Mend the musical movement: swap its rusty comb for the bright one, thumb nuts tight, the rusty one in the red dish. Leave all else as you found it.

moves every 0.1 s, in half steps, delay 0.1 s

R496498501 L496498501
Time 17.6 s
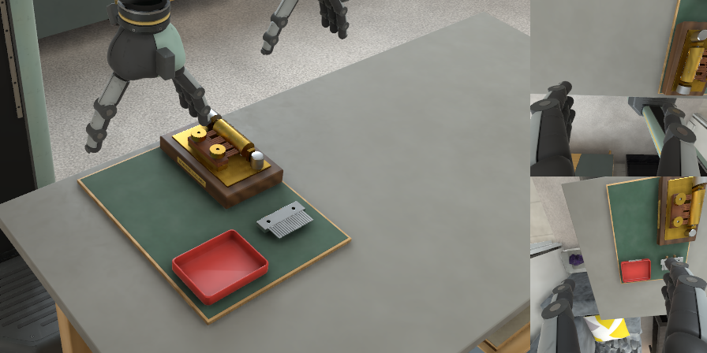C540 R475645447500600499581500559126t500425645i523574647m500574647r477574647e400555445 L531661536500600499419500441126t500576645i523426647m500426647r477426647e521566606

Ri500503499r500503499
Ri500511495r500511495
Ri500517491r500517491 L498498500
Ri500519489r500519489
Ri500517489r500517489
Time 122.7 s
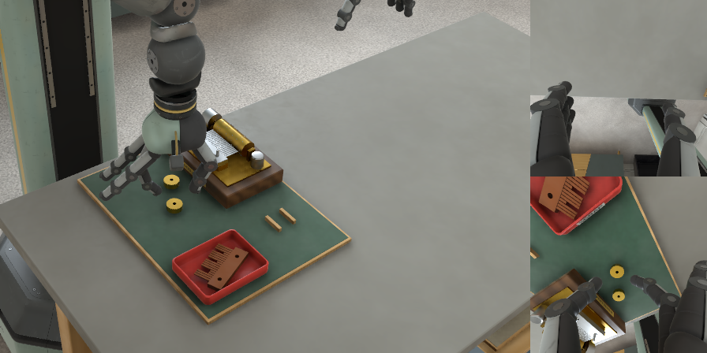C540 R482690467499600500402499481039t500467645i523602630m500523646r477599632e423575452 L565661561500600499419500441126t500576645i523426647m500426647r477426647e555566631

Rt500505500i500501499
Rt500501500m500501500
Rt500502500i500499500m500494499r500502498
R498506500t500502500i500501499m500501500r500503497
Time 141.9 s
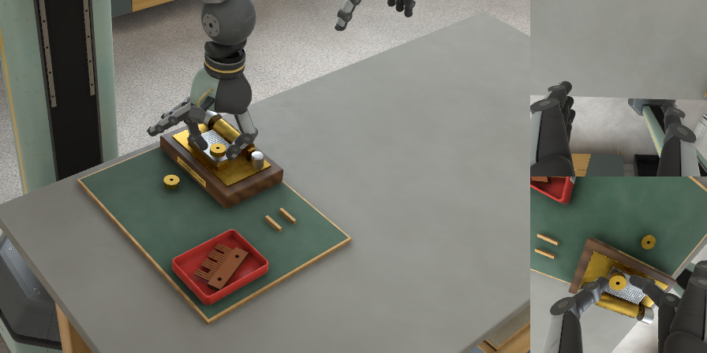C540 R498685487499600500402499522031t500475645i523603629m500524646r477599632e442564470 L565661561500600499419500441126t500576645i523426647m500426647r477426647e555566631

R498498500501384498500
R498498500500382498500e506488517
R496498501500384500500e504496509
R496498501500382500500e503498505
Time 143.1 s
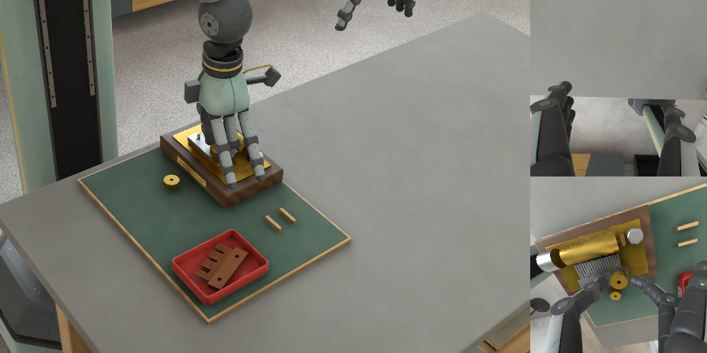C540 R498685487500600499547499412031t500475645i523603629m500524646r477599632e444558477 L565661561500600499419500441126t500576645i523426647m500426647r477426647e555566631

R498498500500508500500t500501500m500499500r500504497
R498498500500514500500t500504500m500495500
R499498502500518500500
R499498502500526500500t500504500m500495500e498514486
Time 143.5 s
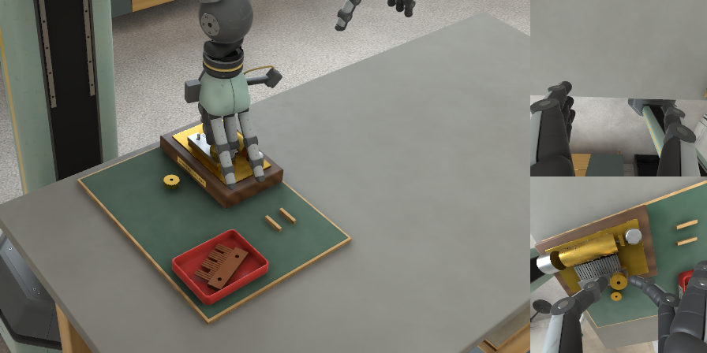C540 R498685487500600499543499410029t500476645i523603629m500523646r477601631e444558476 L565661561500600499419500441126t500576645i523426647m500426647r477426647e555566631

R498498500500562500500t500504500m500496500e491532465
R496500499500598500500t500501500m500498499
R496500499500614500500t500503499i500499501m500493498r500498502
R496498501498616500500t500506498i500495504m500488496r500495504
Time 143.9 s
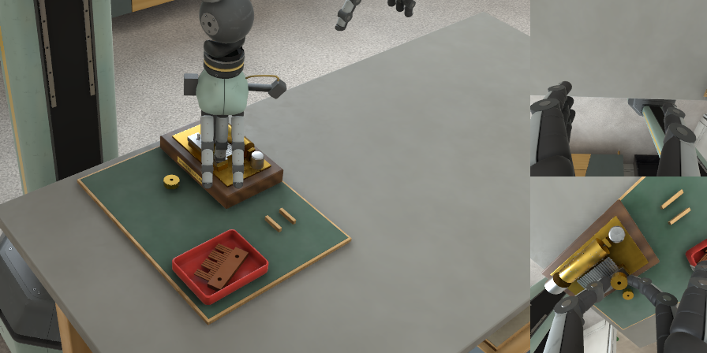C540 R498685487500600500499500400022t500480645i523603629m500519647r477603629e442563470 L565661561500600499419500441126t500576645i523426647m500426647r477426647e555566631

R498498500498616500500t500509497i500492507m500486495r500494505
R499500502500616500500r500494505
R499500502500618500500t500509497i500494505m500487495r500494505
R498498500498618500500i500493505r500494505
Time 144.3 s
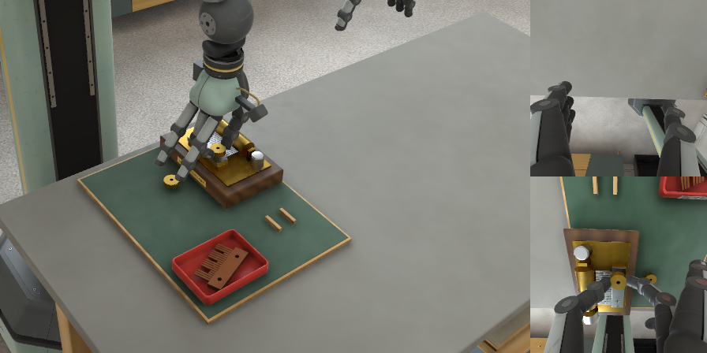C540 R498685487500600500423500436018t500481644i523597634m500517646r477597634e440571464 L565661561500600499419500441126t500576645i523426647m500426647r477426647e555566631

R498498500498616500500r500493505
R498498500500616500500i500496503e497528486
R498498500501618506500i500496502
R498500499504618509500r500497502e505530495
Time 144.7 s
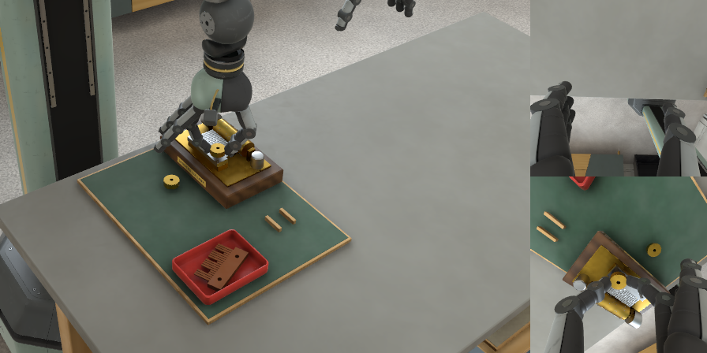C540 R498685487500600500402500519018t500481644i523590639m500517646r477590639e438578460 L565661561500600499419500441126t500576645i523426647m500426647r477426647e555566631

R498500499507618511500
R498500499508616508500i500496502e487532483
R496500499507618504500i500494503
R494500500502616501500
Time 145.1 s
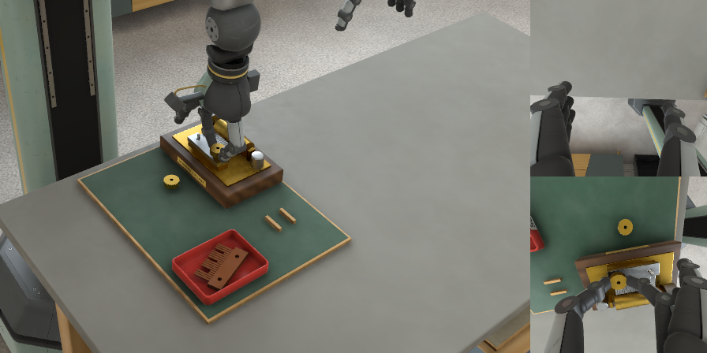C540 R498685487496600508453491588018t500481644i523586641m500517646r477587641e437584457 L565661561500600499419500441126t500576645i523426647m500426647r477426647e555566631

R494500501500616500500i500495502
R494500501500616500500i500496502m500486495e480528485
R496500501499618502500
R497498503497616503500
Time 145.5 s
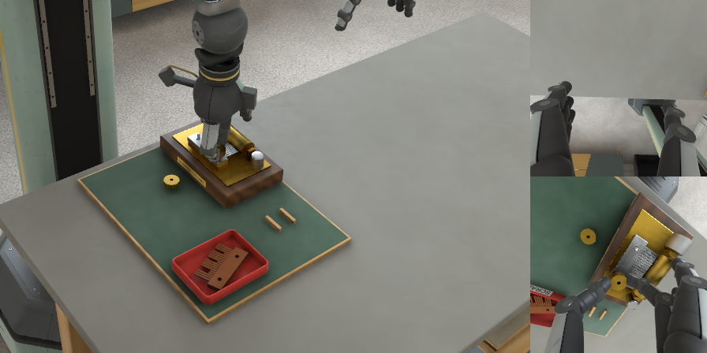C540 R498685487504600509538490592018t500481644i523580644m500517646r477587641e431592452 L565661561500600499419500441126t500576645i523426647m500426647r477426647e555566631

R497498503497616503500e502508500
R497500503499614502500e510484508
R496498501499612502500e513480509
R496498501499610502500e515482511
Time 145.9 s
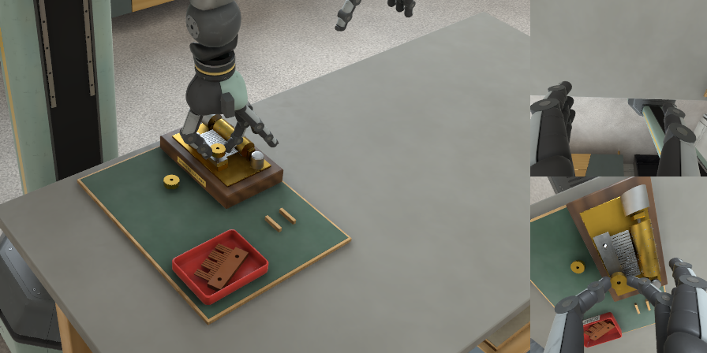C540 R498686487507600502595492531018t500481644i523578645m500517646r477587641e431593452 L565661561500600499419500441126t500576645i523426647m500426647r477426647e555566631

R498498500501612504500e521474517
R498498500502612508500e526480520
R498498500504578507500
R498498499503532503500e505498503
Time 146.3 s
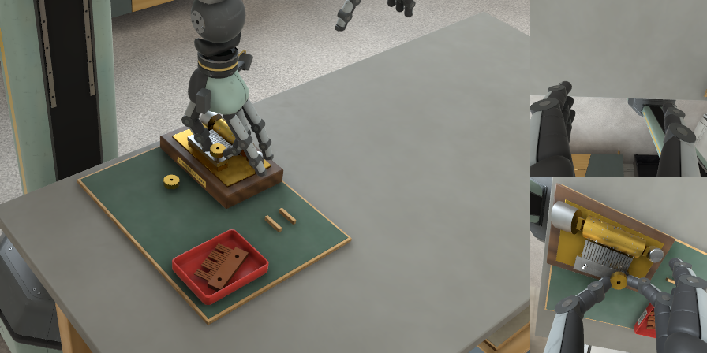C540 R498685487503600498586496450018t500481644i523578645m500517646r477587641e435588455 L565661561500600499419500441126t500576645i523426647m500426647r477426647e555566631

R498498499500506500500t500505499i500499500m500490497
Rt500503499i500501499m500495498r500501499
Ri500502499r500502499
R496500501500494500500t500502499i500502499m500498499r500501499
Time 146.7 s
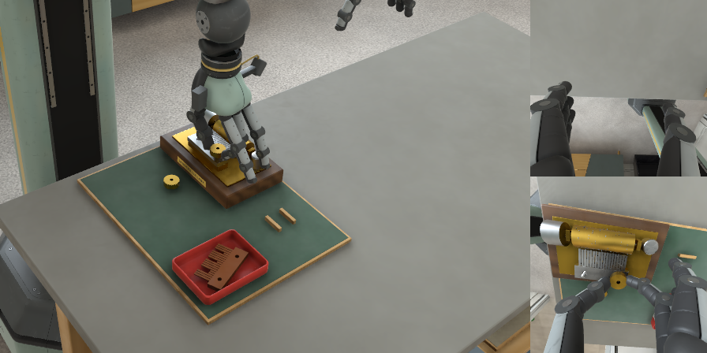C540 R498685487502600498579498438019t500481645i523577645m500517646r477587641e436588455 L565661561500600499419500441126t500576645i523426647m500426647r477426647e555566631

R496500501500490498500t500501500i500500501m500499500r500499500
R498498500500484498500t500499500i500499501m500500501
R498498499500476498500m500501500
R496500499499444494500t500499500r500499501
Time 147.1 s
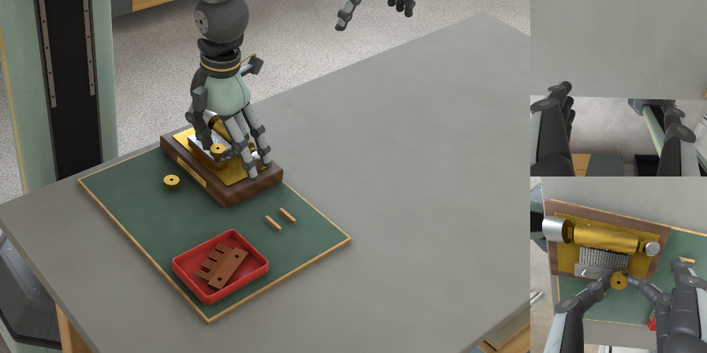C540 R498685487503600498583497444021t500480645i523579645m500518647r477586641e436587455 L565661561500600499419500441126t500576645i523426647m500426647r477426647e555566631

R496500501498408492500t500498499m500502499r500501500e486480495
R496498501499390494500t500495499m500504499
R498496500499384496500t500496500m500504500e495474503
R498498500501382498500t500498500i500505497r500503498
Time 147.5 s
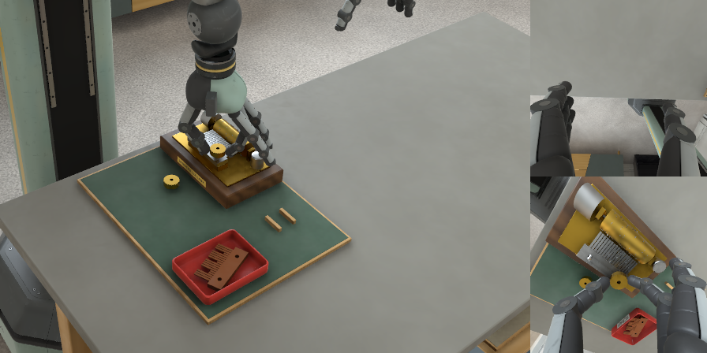C540 R498686487507600500600493500025t500478644i523579645m500521646r477587641e433584455 L565661561500600499419500441126t500576645i523426647m500426647r477426647e555566631

R498500500503382497500t500499501i500512493r500509494e500476506
R498500499503384497500i500517489r500512491
R498498499503382497500i500517488r500511491
R500498500503382497500i500512491r500507494e518472522
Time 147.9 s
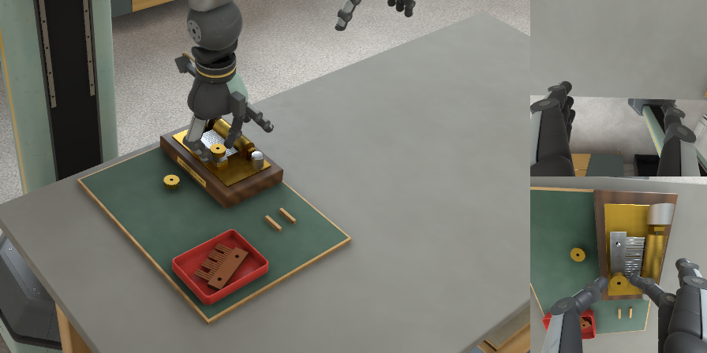C540 R498686487506600507563491577031t500475645i523588640m500524647r477594636e433578456 L565661561500600499419500441126t500576645i523426647m500426647r477426647e555566631

R500498502502382500500i500507494r500505496
R500498500500382498500i500504497
R499498502498382499500e536466544
R498496500493384496500
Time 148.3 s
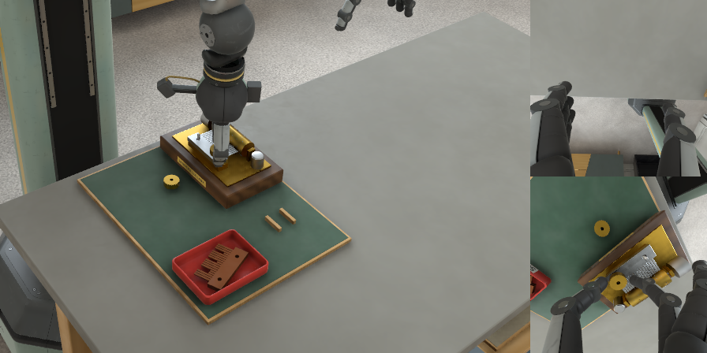C540 R498686487498600510480490597031t500475645i523600631m500524647r477602630e438572462 L565661561500600499419500441126t500576645i523426647m500426647r477426647e555566631

R497496503492384492500i500502499
R495498503494384491500e510478522
R496498501496384491500e501494506
R498498499498382492500
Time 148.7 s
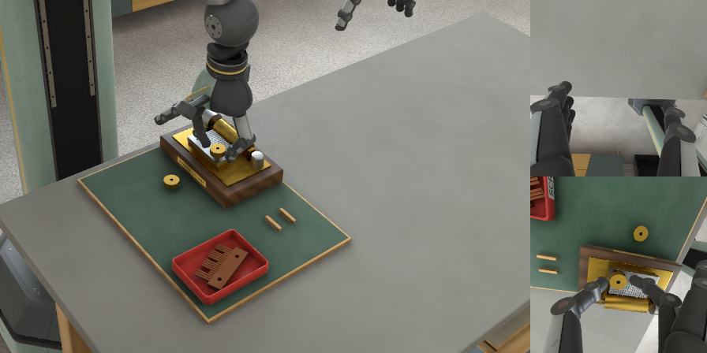C540 R498685487497600502412497547031t500475645i523603629m500524647r477602629e443565470 L565661561500600499419500441126t500576645i523426647m500426647r477426647e555566631

R498498499499382496500
R498498500500384500500
R499498502500384500500e509486520
R499498502502384500500e504494509
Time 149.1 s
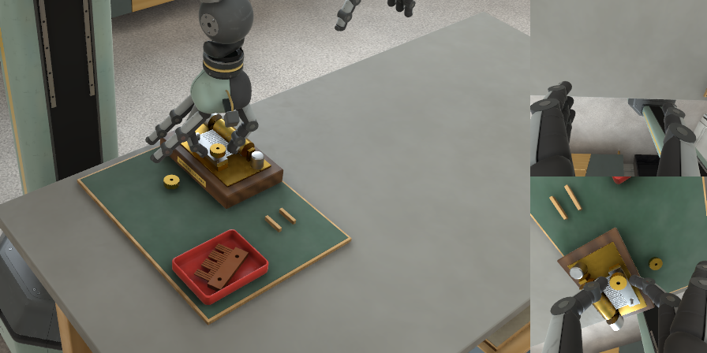C540 R498685487500600499408499461031t500475645i523603629m500524647r477602629e444561474 L565661561500600499419500441126t500576645i523426647m500426647r477426647e555566631

R496498501502384500500e502502500
R496500499500384500500e502500501
R498500500500382500500e503500503
R499498502500382500500
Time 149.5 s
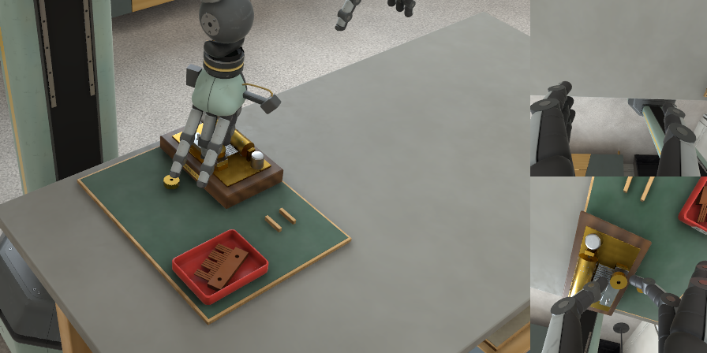C540 R498685487500600499470499405031t500475645i523603629m500524647r477602629e444560475 L565661561500600499419500441126t500576645i523426647m500426647r477426647e555566631

R499498502500388498500
R498498500501424498500
R496498499500470500500
R498498499500494500500
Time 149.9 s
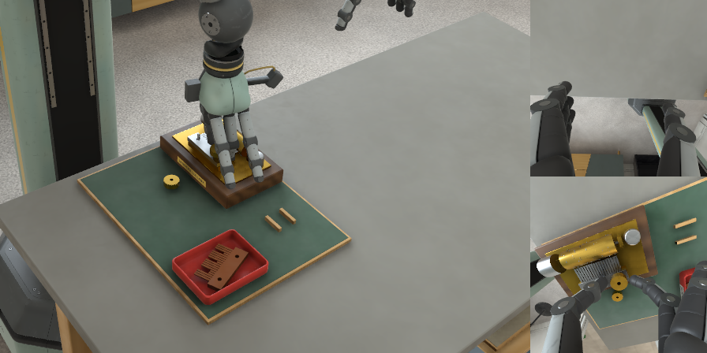C540 R498686487501600499545499411031t500475645i523603629m500524647r477602629e445557478 L565661561500600499419500441126t500576645i523426647m500426647r477426647e555566631

hold
Rt500501500m500499500
R496498501500506500500t500505500m500496500
R496498499500512500500m500495500e497510486
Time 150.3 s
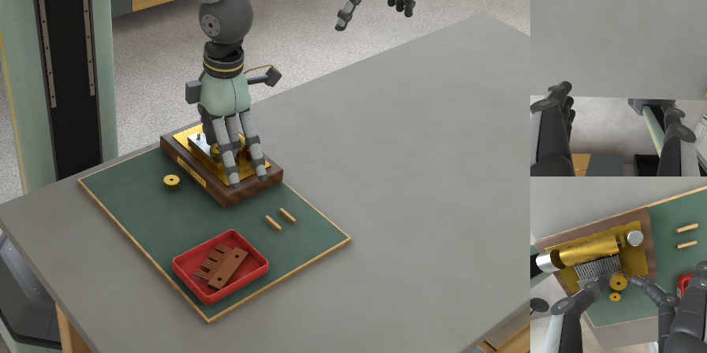C540 R498686487500600499547499412031t500475645i523603629m500524647r477602629e445557479 L565661561500600499419500441126t500576645i523426647m500426647r477426647e555566631

R496498499500516500500t500505500m500495500e494518475
R498498499500522500500t500505500m500495500
R498500500500554500500t500503499i500499501m500496499e492530469
R498500500500592500500t500506498i500497503m500491497r500498502e487544456
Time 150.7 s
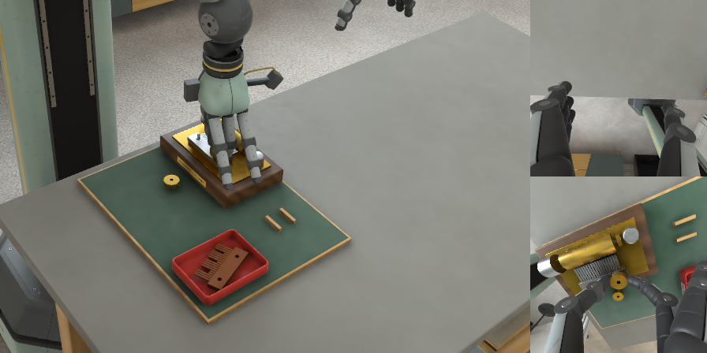C540 R498685487500600499536499407022t500479645i523603629m500519647r477602629e444559475 L565661561500600499419500441126t500576645i523426647m500426647r477426647e555565631

R496500501500612500500t500509496i500493506m500487494r500494505
R496498501498616500500i500492506r500492506
R496498501498616500500t500510497i500493506m500486495r500493506
R496498501500618500500i500494505m500487496r500494505
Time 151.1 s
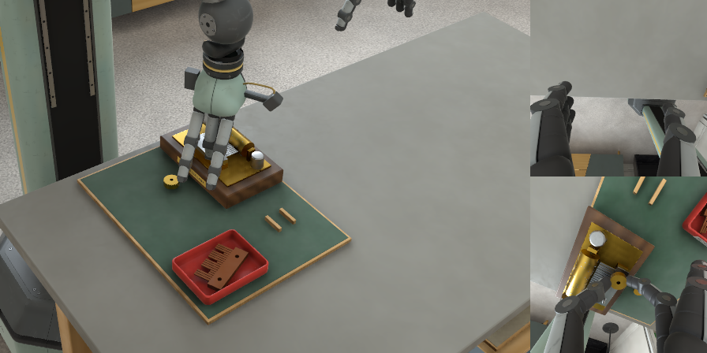C540 R498686487500600499461499408018t500481644i523597634m500517646r477597634e441567467 L565661561500600499419500441126t500576645i523426647m500426647r477426647e555566631

R496498501500618500500i500493504r500493504
R496498501500616500500
R498498500500616500500
R498498500498616500500e499526490
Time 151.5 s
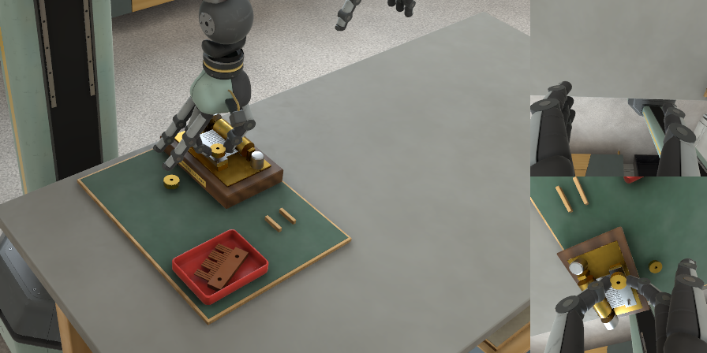C540 R498685487500600500404500472018t500481645i523587641m500517646r477588641e439575461 L565661561500600499419500441126t500576645i523426647m500426647r477426647e555566631

R498498500500618506500
R498500500504616509500e505528495
R498500499507618511500
R498500499508616508500e487536481
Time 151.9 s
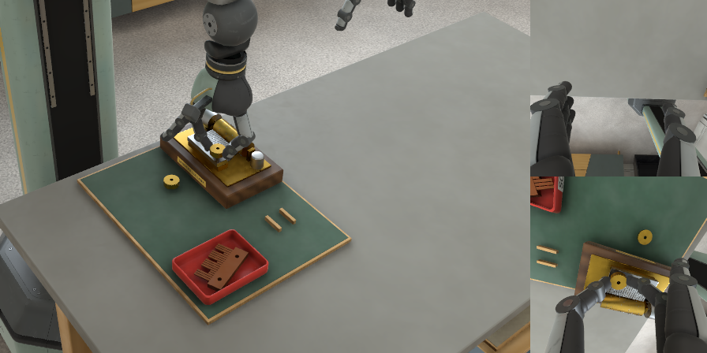C540 R498686487497600502417496556018t500481645i523583643m500517646r477584643e438581459 L565661561500600499419500441126t500576645i523426647m500426647r477426647e555566631

R496500499507618504500
R496500501502618501500
R496500501500616500500e474532478
R496500501500616500500
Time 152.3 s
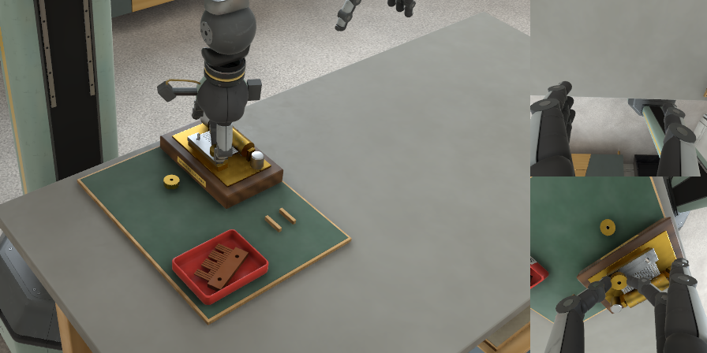C540 R498685486499600510490490599018t500482645i523583643m500518647r477584643e434589454 L565661561500600499419500441126t500576645i523426647m500426647r477426647e555566631

R497500503498616500500t500508497m500485494
R497500503497618503500e494520493
R499498502499614502500e502494501
R499498502499612502500e510486508
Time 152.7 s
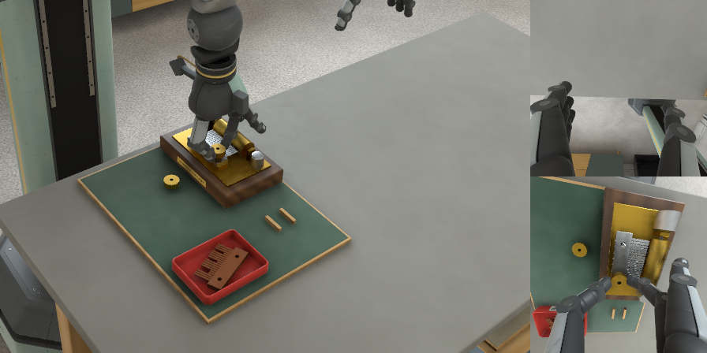C540 R498685487506600506570492571018t500482644i523583643m500518647r477584643e430595451 L565661561500600499419500441126t500576645i523426647m500426647r477426647e555566631

R498498500499612502500e513484509
R498498500498612500500e513482509
R498498500501614504500e520480515
R500498498504616507500e526480520
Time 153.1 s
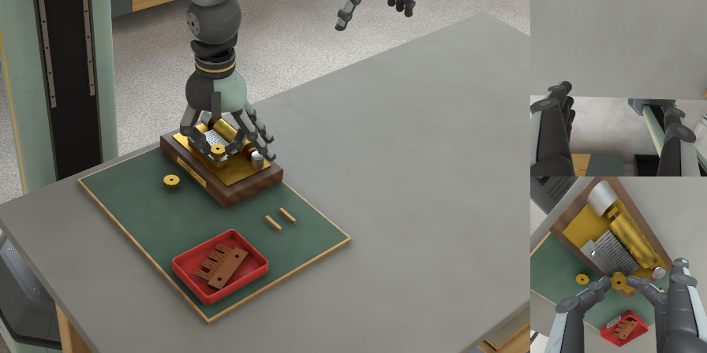C540 R498685487507600499600493495018t500482644i523583643m500517646r477584643e432591453 L565661561500600499419500441126t500576645i523426647m500426647r477426647e555566631

R500498498504586507500e519478516
R498498499501540504500
hold
hold
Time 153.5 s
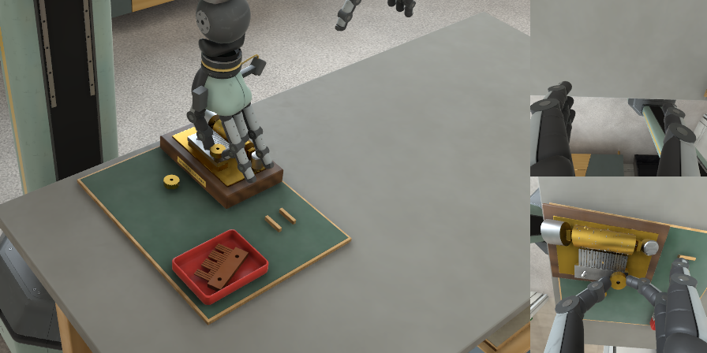C540 R498685487502600498579498439018t500481645i523583643m500517646r477584643e436587456 L565661561500600499419500441126t500576645i523426647m500426647r477426647e555566631

R496498499500494498500t500507498i500504498m500491497r500504498
R496498499500488498500t500502499i500501499m500497499r500501499
R498498499500482498500t500499500i500499500m500501500r500499500
R498498500498472499500i500499501r500499501
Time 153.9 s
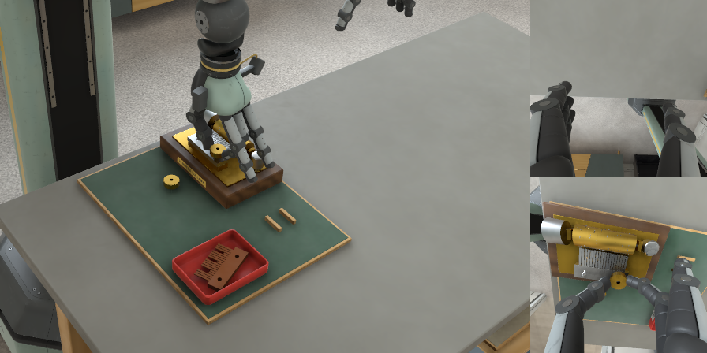C540 R498685487503600498581497442019t500481645i523585643m500517646r477585643e436587456 L565661561500600499419500441126t500576645i523426647m500426647r477426647e555566631

R496498501497440495500t500499500i500497502m500501500r500497502e496484501
R496498501498406492500t500499500
R496498499500392494500t500497500i500503498m500504500r500503498e487476497
R498500500501390498500t500495500i500510493m500505500r500510493
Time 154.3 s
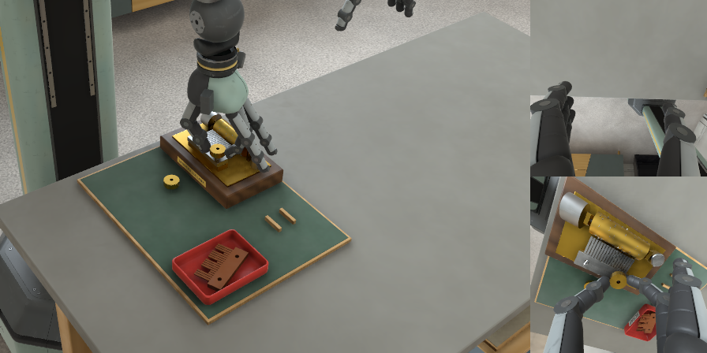C540 R498685487506600498598493482023t500478645i523582644m500519647r477583644e434584455 L565661561500600499419500441126t500576645i523426647m500426647r477426647e555566631

R498500500501388498500t500496500i500515490m500505500r500515490
R498500500503388497500i500511493m500503500r500511493e500480506
R498498499503388497500i500510492m500501500r500510492
R498498499503388497500i500507494r500506495e508474515
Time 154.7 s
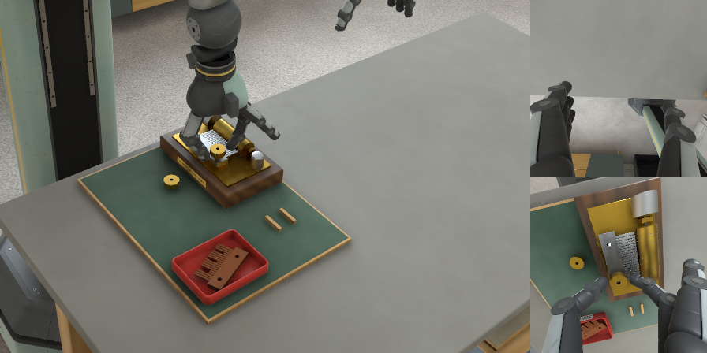C540 R498686487507600505579492560032t500475645i523594636m500524647r477595636e433579456 L565662561500600499419500441126t500576645i523426647m500426647r477426647e555566631

R498498499503388497500i500507494r500504497
R498498500501388498500r500504497
R500498502500390500500r500504496e534472537
R500498500498388499500r500503497
